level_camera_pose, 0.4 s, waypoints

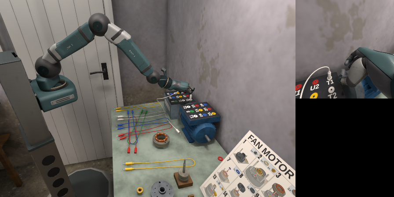R 216 472 905, 49 75 44, 82 -22 -53, 8, tips 18 31 106, 18 64 108, 6 44 74. Base. Camera 657, -2 49 87, 100 3 0
R554618476549575544582478447008t500500500i500500500m500500500 B500500500

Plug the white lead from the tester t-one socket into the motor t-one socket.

R548618468541589518590463476008t500499500i500499499
